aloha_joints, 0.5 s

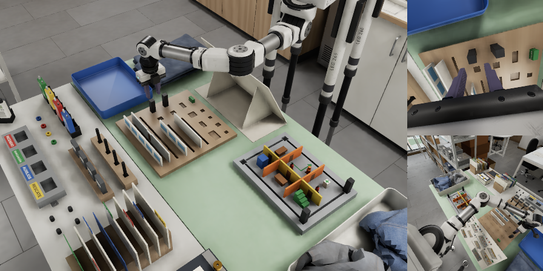R joints -4 94 96 83 -95 -84 26, 707 -357 121, 0 -1 -100, -97 25 0, 37. Torso joints 678. Base. Camera 1533 595 1138, -54 -44 -71, -64 77 0
[-0.065, 1.633, 1.677, 1.442, -1.650, -1.468, 0.451, 0.34, 0.678, 0.000, 0.000, 0.000]

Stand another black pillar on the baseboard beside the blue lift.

[-0.031, 1.606, 1.703, 1.404, -1.629, -1.437, 0.453, 0.34, 0.676, 0.000, 0.000, 0.000]
